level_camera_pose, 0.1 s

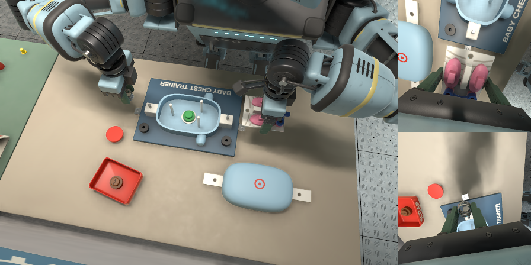R -211 636 380, 0 100 -2, 18 2 98, 30. L 165 628 313, 1 100 0, 17 0 99, 90. Base. Camera 741, -2 92 38, 100 2 0
R447659345500600498518502598030 L541657328501600500517500599090 B500500500

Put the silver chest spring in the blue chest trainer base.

R460658343500600499518501598027 L541657328501600500517500599088
